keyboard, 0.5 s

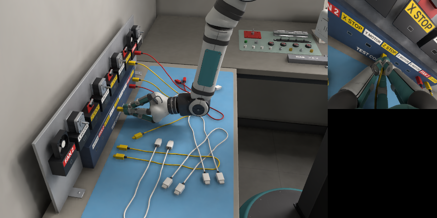R -130 639 875, -96 22 17, 23 30 92, 1, tips 0 -6 150, 10 -2 151, 3 7 151, -7 9 152, -9 -1 151. Camera 688, -1 59 81, 100 1 0

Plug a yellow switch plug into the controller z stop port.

> d12 f2 s2 x1
